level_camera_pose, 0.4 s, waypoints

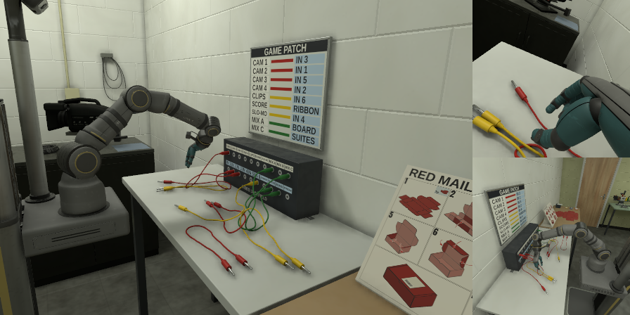R -203 353 1320, -34 93 -15, -33 3 94, 17, tips 13 19 104, 13 60 106, 6 36 62. Base. Camera 459, 0 24 97, 100 -1 0
R449588580466593485467503594017t500500500i500500500m500500500 B500500500

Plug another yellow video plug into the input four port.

R441600577443580484474500597017
